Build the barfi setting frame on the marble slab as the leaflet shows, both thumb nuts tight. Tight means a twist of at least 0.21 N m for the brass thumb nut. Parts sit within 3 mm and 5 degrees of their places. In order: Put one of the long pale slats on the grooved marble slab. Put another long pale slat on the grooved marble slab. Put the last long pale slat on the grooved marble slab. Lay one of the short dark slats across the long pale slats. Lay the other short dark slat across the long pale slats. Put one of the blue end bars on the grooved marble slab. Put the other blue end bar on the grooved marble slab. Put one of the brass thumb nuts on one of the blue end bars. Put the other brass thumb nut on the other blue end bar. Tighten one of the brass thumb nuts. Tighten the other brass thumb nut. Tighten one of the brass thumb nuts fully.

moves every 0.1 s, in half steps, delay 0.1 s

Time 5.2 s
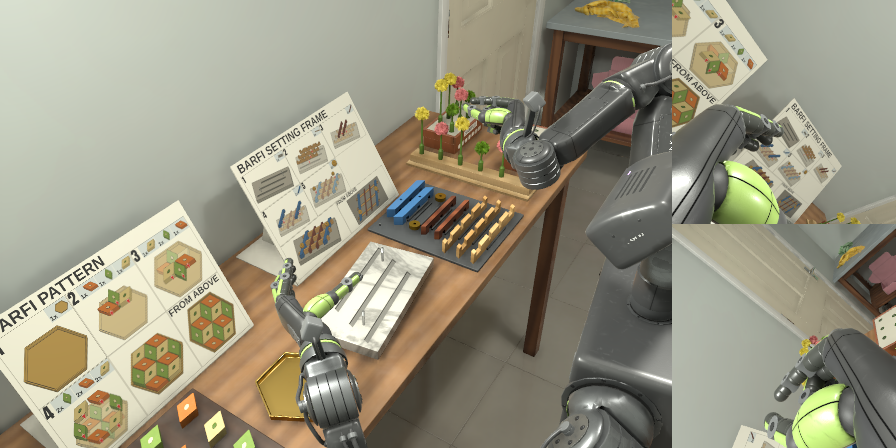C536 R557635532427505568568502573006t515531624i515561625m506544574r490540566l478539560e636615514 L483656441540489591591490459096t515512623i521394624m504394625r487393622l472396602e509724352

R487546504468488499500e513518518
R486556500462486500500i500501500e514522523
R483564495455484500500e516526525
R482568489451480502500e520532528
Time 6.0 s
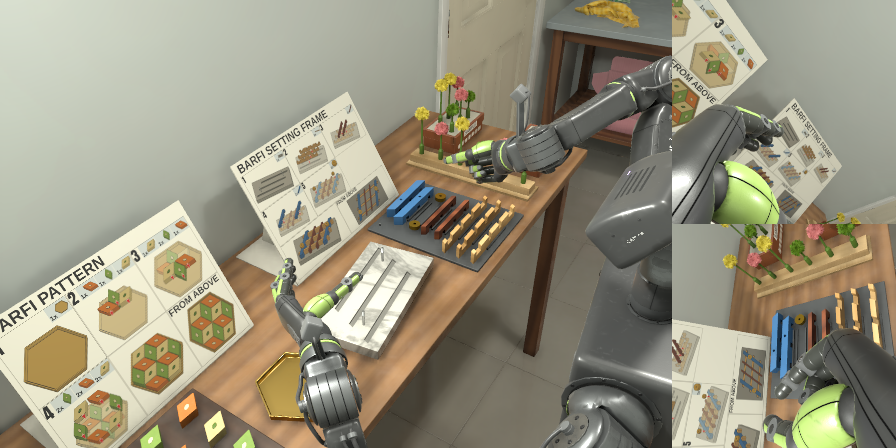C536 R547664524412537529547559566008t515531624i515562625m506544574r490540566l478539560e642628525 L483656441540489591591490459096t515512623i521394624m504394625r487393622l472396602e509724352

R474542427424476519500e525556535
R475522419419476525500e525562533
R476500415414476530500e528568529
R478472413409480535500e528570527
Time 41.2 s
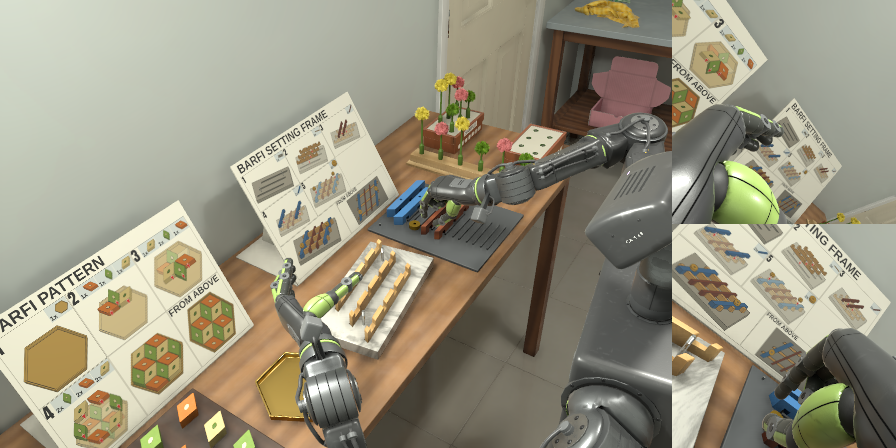C536 R542703541473593524423464552007t515532624i515562626m507543574r490540566l479539559e648665539 L483656441540489591591490459096t515512623i521394624m504394625r487393622l472396602e509724352

R531502558478504474500
R529502558476502474500
R527504553476502474500
R521522542481502479500
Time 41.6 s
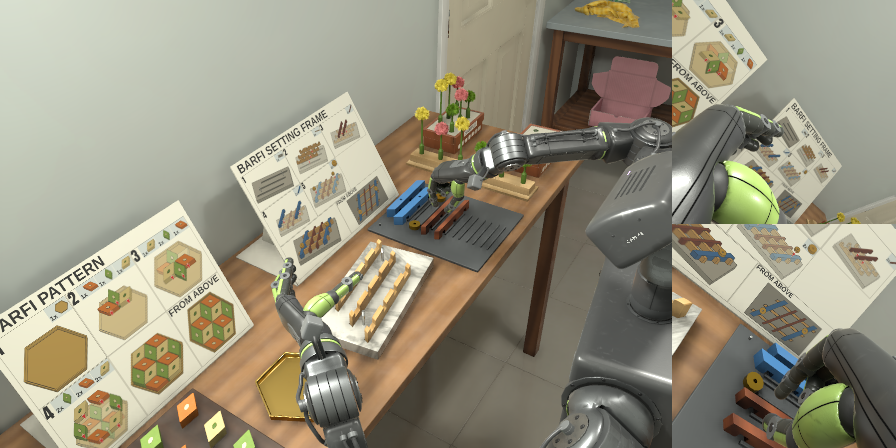C536 R549705554491599508419488558007t515532624i515562626m507543574r490540566l479539559e649664539 L483656441540489591591490459096t515512623i521394624m504394625r487393622l472396602e509724352

R516540527488502486500
R510544514
R504536503498500498500e502514502
R500520498
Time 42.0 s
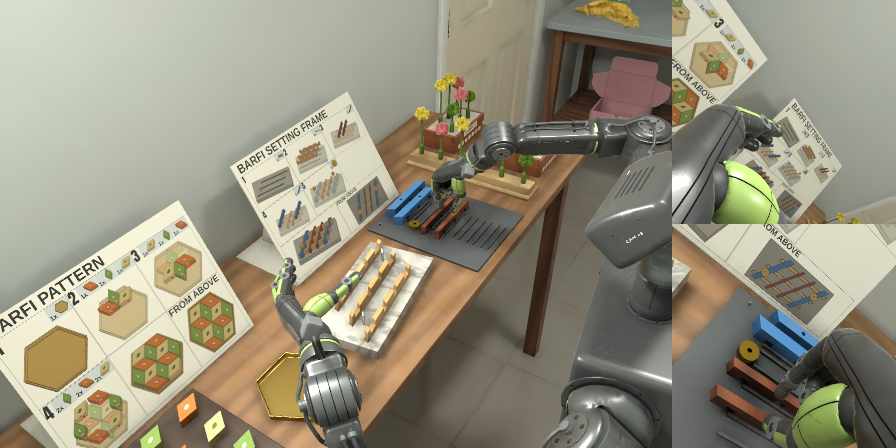C536 R552713559500600500419500559007t515532624i515562626m507543574r490540566l479539559e648665539 L483656441540489591591490459096t515512623i521394624m504394625r487393622l472396602e509724352

hold
hold
hold
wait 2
R499498496
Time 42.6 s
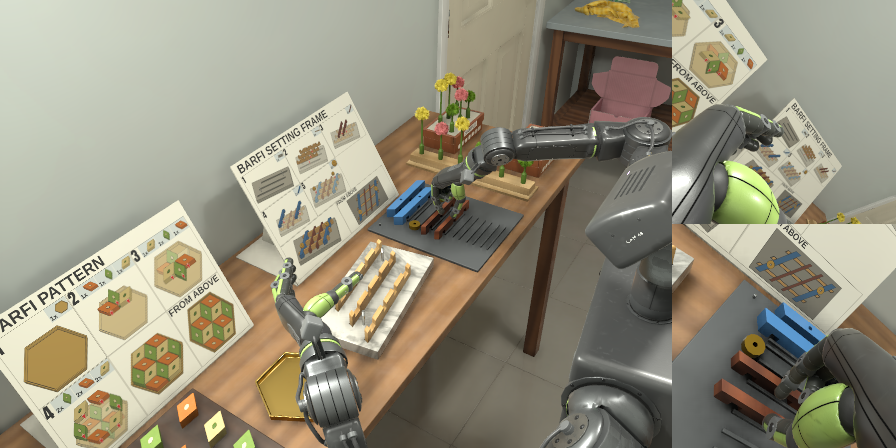C536 R552715559500600500419500559007t515532624i515562626m507543574r490540566l479539559e648665540 L483656441540489591591490459096t515512623i521394624m504394625r487393622l472396602e509724352

hold
hold
hold
R502512498500502500500
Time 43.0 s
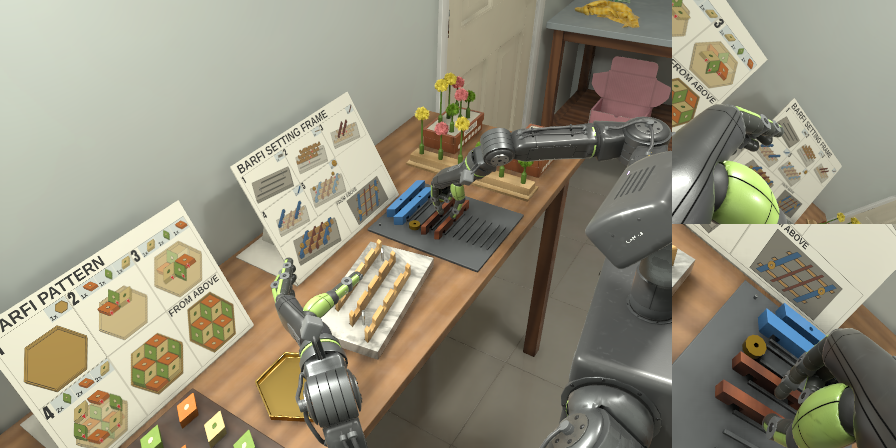C536 R552715559500600500419500559007t515532624i515562626m507543574r490540566l479539559e648665540 L483656441540489591591490459096t515512623i521394624m504394625r487393622l472396602e509724352

R504528499t500505500i501494500
R504530499500502502500
R502522498t500505500i501494500
R501512496i501494500
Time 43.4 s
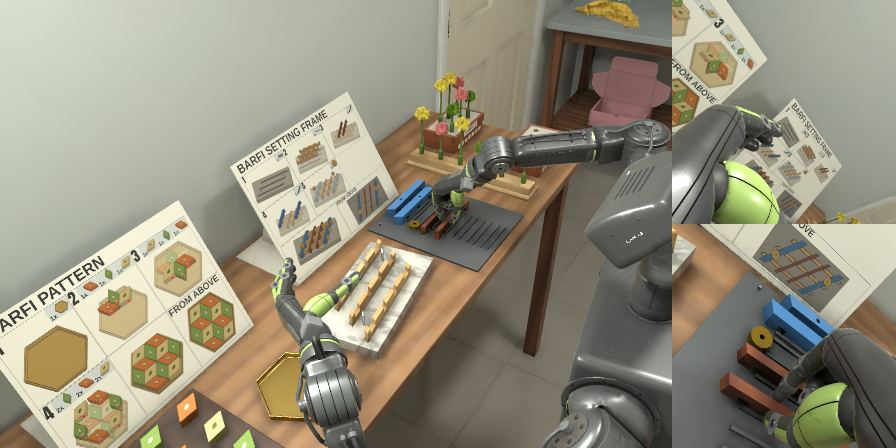C536 R552721559500600500420500560001t515535625i516558626m507543574r490540566l479539559e648666540 L483656441540489591591490459096t515512623i521394624m504394625r487393622l472396602e509724352

Rt500504498i500494498
Rt501509497i501490496m500500497r500500498l500501498
Rt501514495i502487494r500500497l501500497
R500494498m500500497
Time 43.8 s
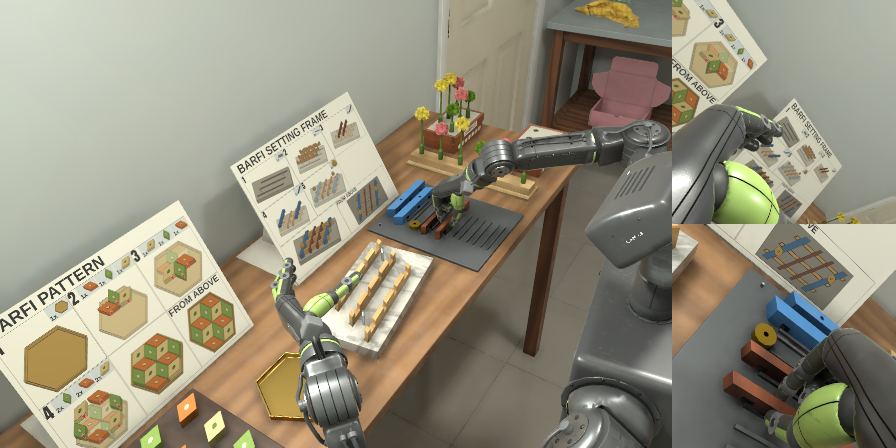C536 R552721559500600500420500560000t515536624i516556626m507543572r490540564l479539558e648666540 L483656441540489591591490459096t515512623i521394624m504394625r487393622l472396602e509724352

R500470498m500500497r500500497l501501497
R500442498m500500497r500500497l501500498
R500424498m500500497l500500498
R495422491502496500500t502513496m500500497r500500497l500500498
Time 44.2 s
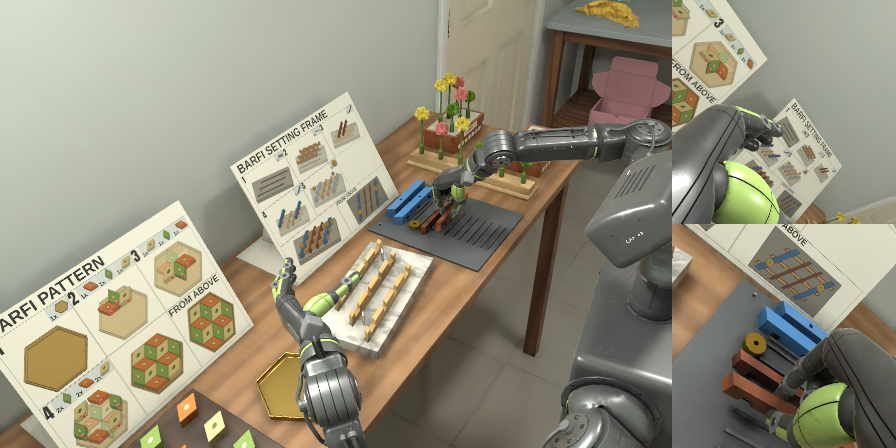C536 R552712559499600500420500560000t515536624i516556625m507544569r490540561l479539555e648665539 L483656441540489591591490459096t515512623i521394624m504394625r487393622l472396602e509724352

R481434470502486500500
R466454450500474498500m500500497r500501497l500501498
R457474434500466498500e467468502
R451490429500464500500m500500497r500501498l500501498
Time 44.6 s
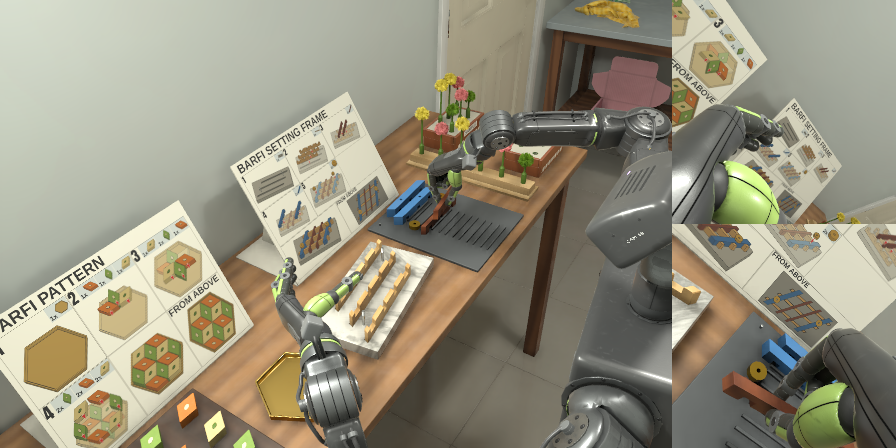C536 R546701550500600501411500546000t515536624i516556625m507544565r490541558l479540552e644657539 L483656441540489591591490459096t515512623i521394624m504394625r487393622l472396602e509724352

R452500427498464500500
R453498429498464500500
R461498441500470502500m500501499r500501499l500501499
R468498452500476502500
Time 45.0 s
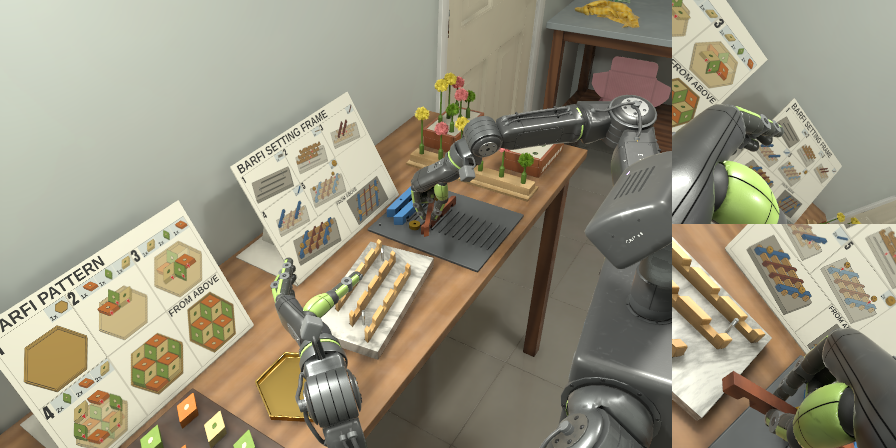C536 R536701535500600500403500522000t515536624i516556625m507544563r490541557l478541551e635651539 L483656441540489591591490459096t515512623i521394624m504394625r487393622l472396602e509724352

R475498459500480502500
R476498461500482500500
R472498453498476500500
R465498445498472500500
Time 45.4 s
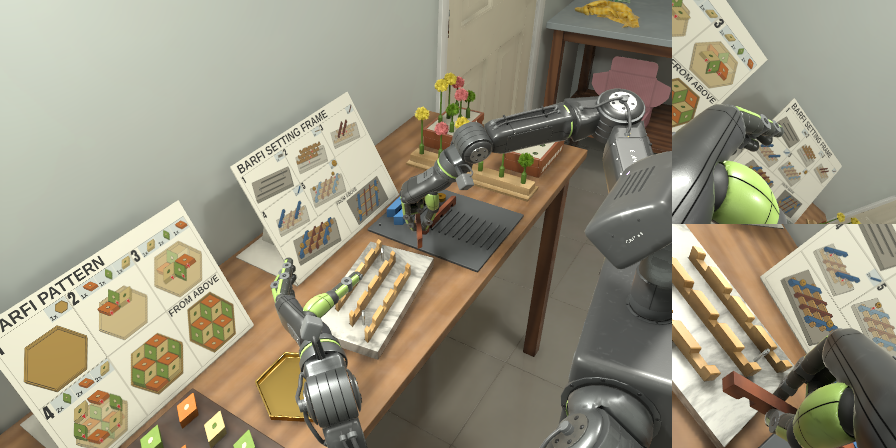C536 R530701526500600500400500506000t515536624i516556625m507545563r490542556l478542550e628647539 L483656441540489591591490459096t515512623i521394624m504394625r487393622l472396602e509724352

R466498450500474502500
R473498457500480502500e465498500
R476498459500480500500
R475498457500478500500
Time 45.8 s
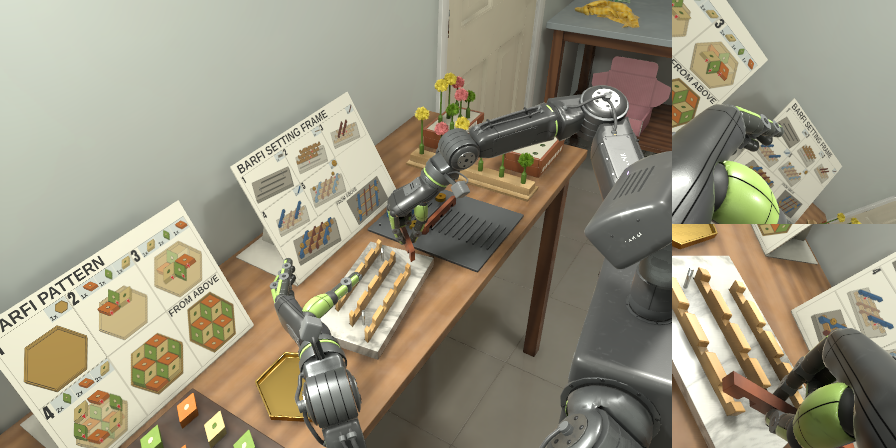C536 R523701516500600500401500489000t515536624i516556625m507545563r490542556l478542550e620645538 L483656441540489591591490459096t515512623i521394624m504394625r487393622l472396602e509724352

R464496447502474502500
R456496436502468502500
R453498429502464500500
R453500429504464503500
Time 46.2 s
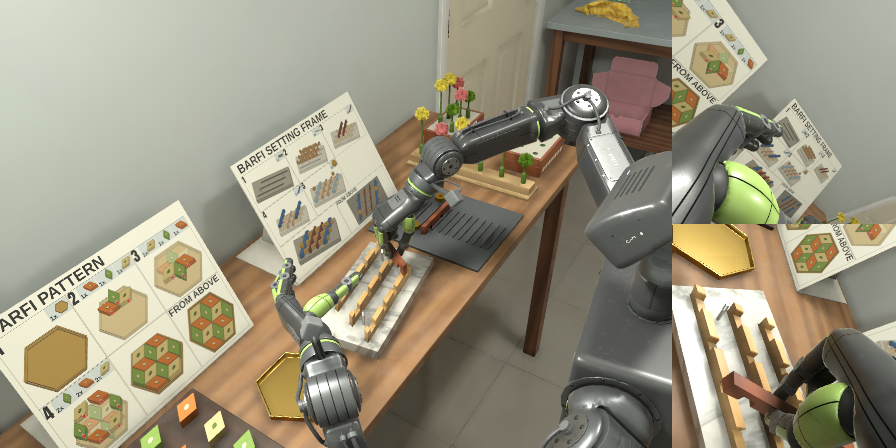C536 R514701503500600501406500466000t515536624i516556625m507545563r490542556l478542550e607643536 L483656441540489591591490459096t515512623i521394624m504394625r487393622l472396602e509724352

R457502432504466503500
R462508437502468502500
R476520459502480502500
R492530486
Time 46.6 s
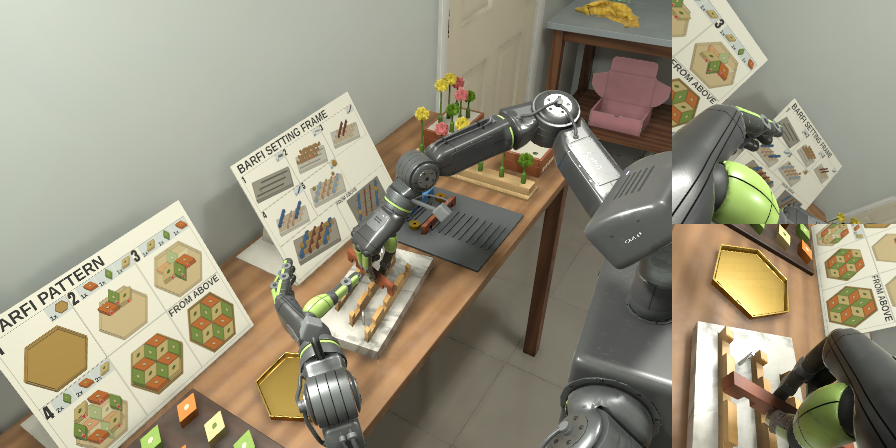C536 R506704491498600504415500447000t515536624i516556626m507545563r490542556l478542550e595645532 L482656440540489591591490459096t515512623i521394624m504394625r487393622l472396602e509724352

R502520498
R504508501t503513496r499501500
hold
hold
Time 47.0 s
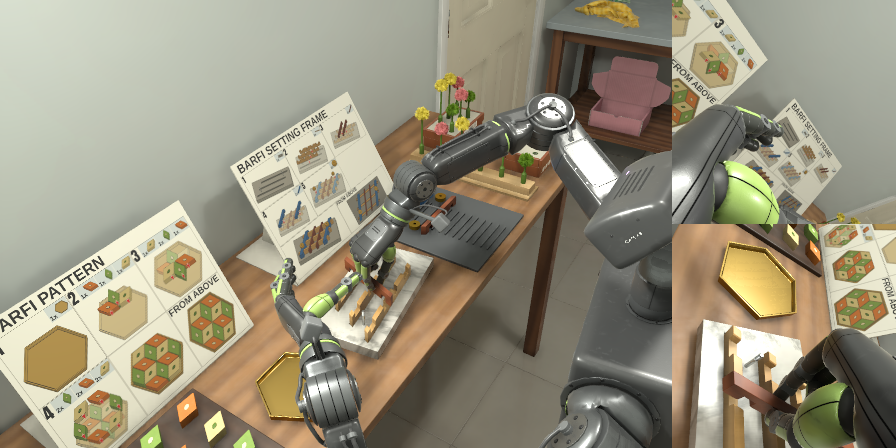C536 R506707491497600504415500447000t515536624i516556626m507545563r490543556l478542550e594645533 L483656441540489591591490459096t515512623i521394624m504394625r487393622l472396602e509724352

hold
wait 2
R504498501
hold
hold
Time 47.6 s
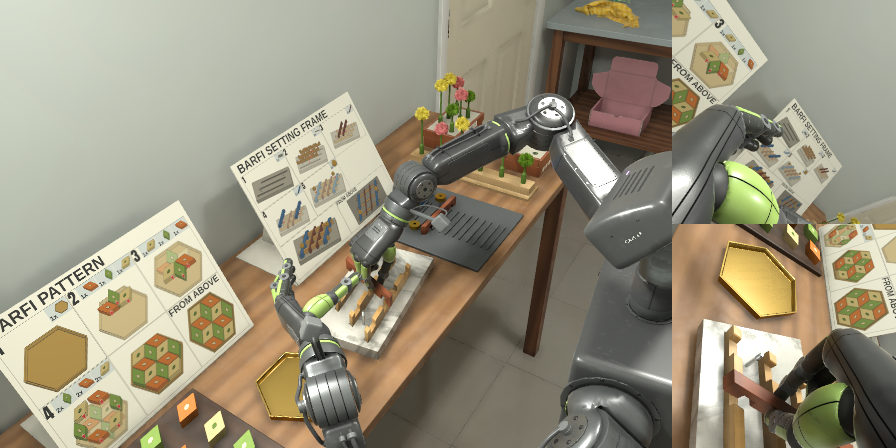C536 R506707491497600503415500447000t516536624i516556626m507545563r490543556l478542550e595645533 L483656441540489591591490459096t515512623i521394624m504394625r487393622l472396602e509724352

hold
R500502502
R498506502500502500500
R500508502
R502506500
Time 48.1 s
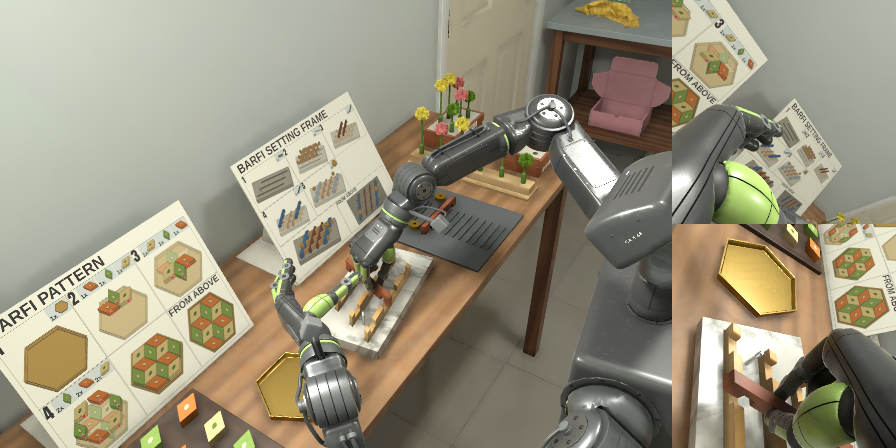C536 R505708491498600503415500448000t516536624i516556626m507545563r490543556l478542550e594646533 L482656441540489591591490459096t515512623i521394624m504394625r487393622l472396602e509724352

R502506500
R502506500
R502506498
R502506498
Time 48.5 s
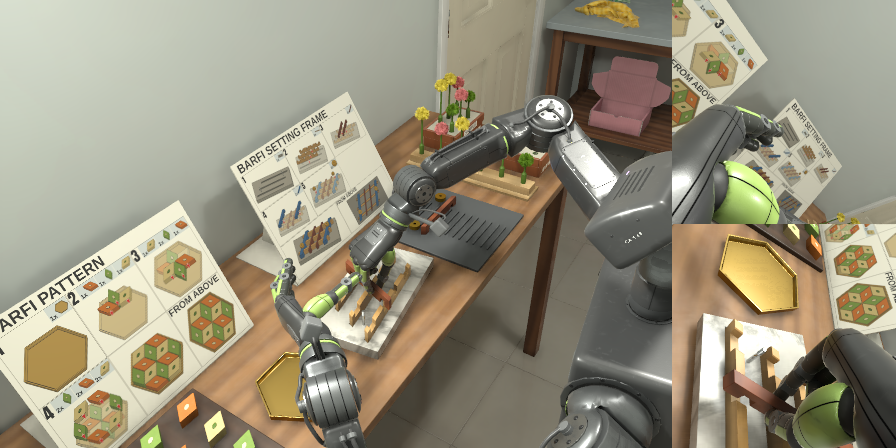C536 R505710491497600504415500448000t516536624i516556626m507545563r490543556l478542550e594646533 L483656441540489591591490459096t515512623i521394624m504394625r487393622l472396602e509724352

R502504498
hold
hold
hold
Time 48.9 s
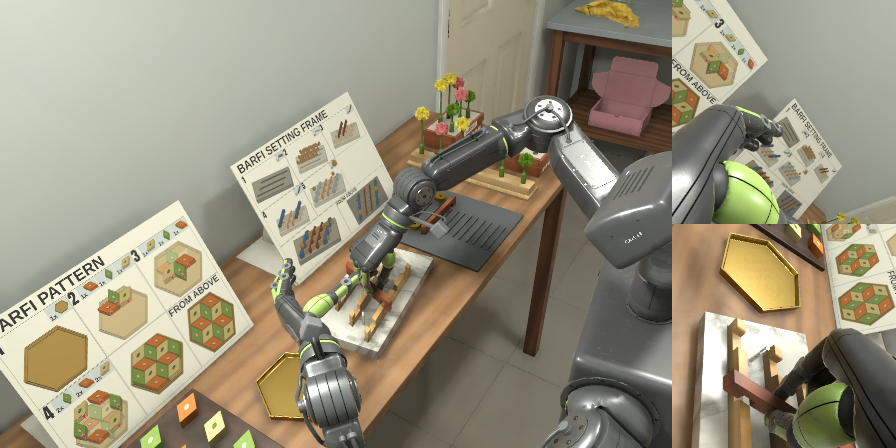C536 R505711491497600504415500448000t516536624i516556626m507545563r490543556l478542550e594647533 L483656441540489591591490459096t515512623i521394624m504394625r487393622l472396602e509724352

R502506500
R502512500
R502516500
R502516500
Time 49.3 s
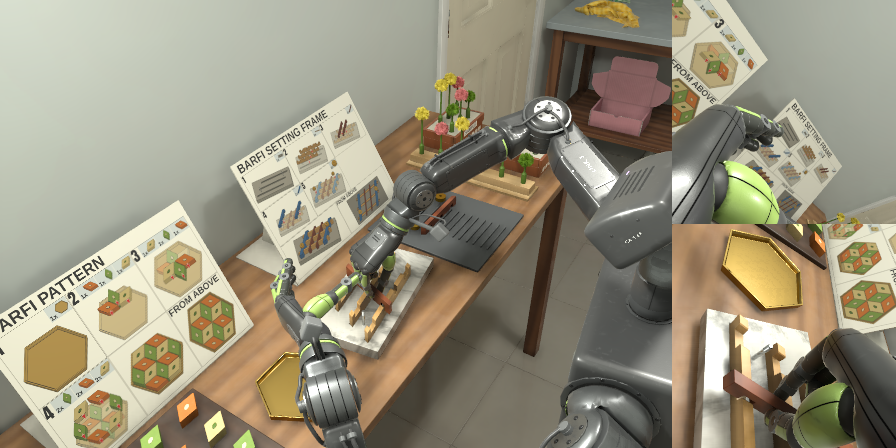C536 R505713491498600503415500448000t516536624i516556626m507545563r490543556l478542550e593647533 L483656441540489591591490459096t515512623i521394624m504394625r487393622l472396602e509724352

R502516498
R502514498
hold
hold
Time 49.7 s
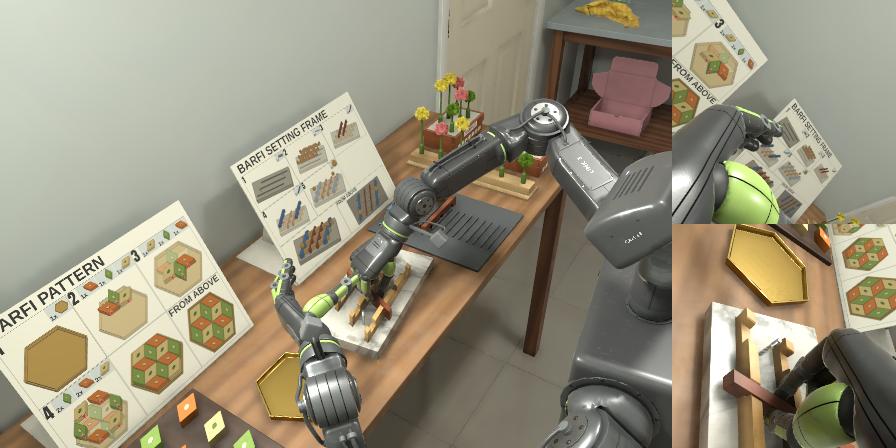C536 R506717491498600503415500448000t516536624i516556626m507545563r490543556l478542550e593648533 L483656441540489591591490459096t515512623i521394624m504394625r487393622l472396602e509724352

R500498500
hold
Rt501510497i501490497
Rt500503499i500497499
R502496500t500499500i500501500
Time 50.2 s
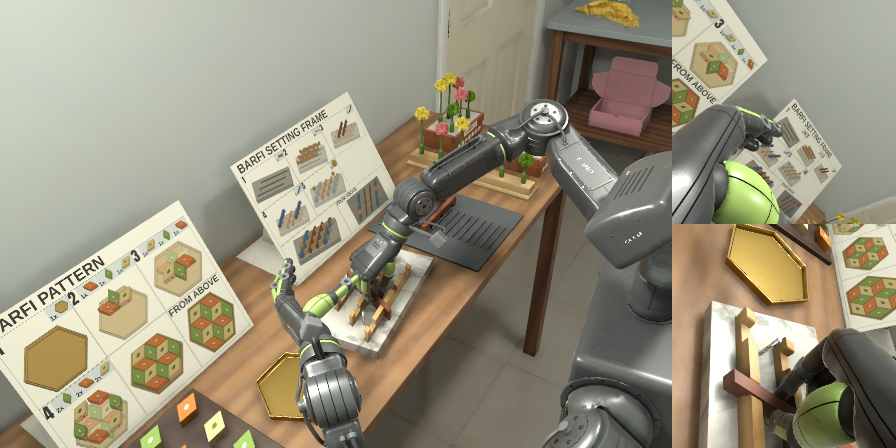C536 R505717491497600503415500448000t515536624i516557626m507545563r490543556l478542550e592649533 L483656441540489591591490459096t515512623i521394624m504394625r487393622l472396602e509724352

Rt500497500i500503500
R502492500t500496500i500504500
R502470500
R504448503500502502500i499503500m500500502r500499502l500499501
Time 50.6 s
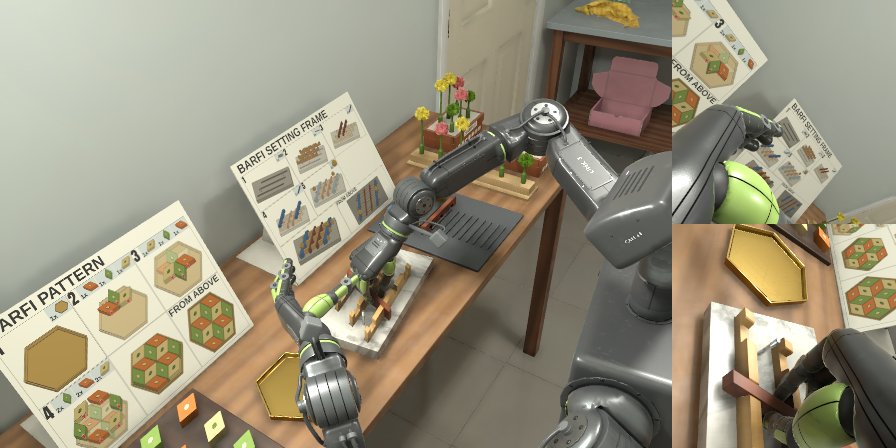C536 R505714491498600503415500448006t515532624i516560626m507545563r490543556l478542550e593648533 L482656441540489591591490459096t515512623i521394624m504394625r487393622l472396602e509724352

R514442515500508510500m500498504l500499503e537486508
R524450528503514519500m500499507r500498506l501498506
R529468544506520525500m500499504r500499504l500500504
R532486548507522530500m500500503l500499502
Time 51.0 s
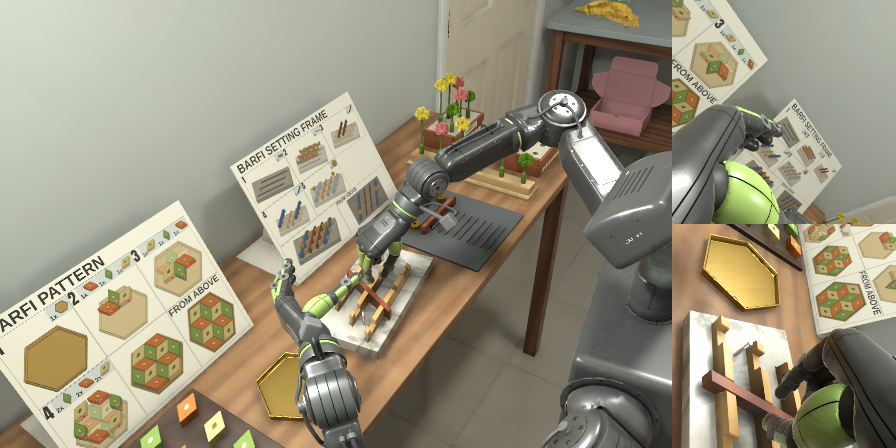C536 R509704498485599506411490456006t515532624i515562626m507543569r490541561l478540555e605644535 L483656441540489591591490459096t515512623i521394624m504394625r487393622l472396602e509724352

R532494548507522530500m499500502r500500502l500500502
R533494546505522529500e572524518
R534496548505524529500m500500502r500500502e575550525
R536496553505526527500m500500502r500500502l501500502
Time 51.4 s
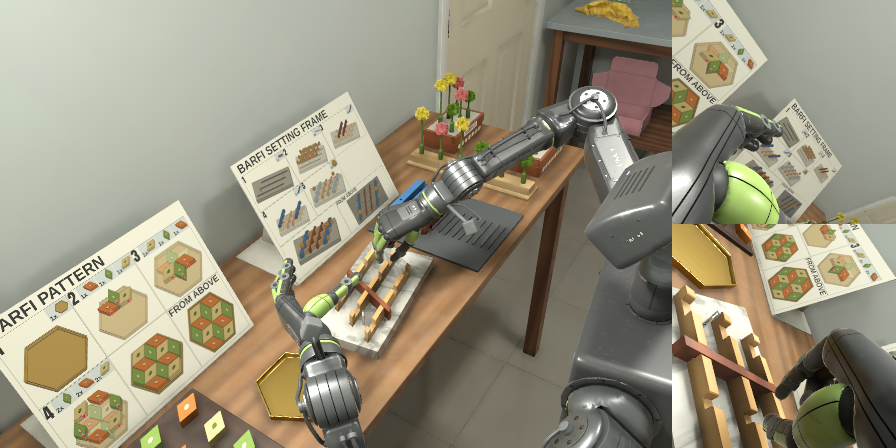C536 R515703508466593514409471471006t515532624i515562626m506543571r490541563l478540557e621649540 L483656441540489591591490459096t515512623i521394624m504394625r487393622l472396602e509724352

R535494557503526521500m500500502r500500502e567546513
R531494554502526514500m500500502r500500502e554530505
R527496545501522508500m500500502l500500501
R522496536499518504500m500501502r500499501
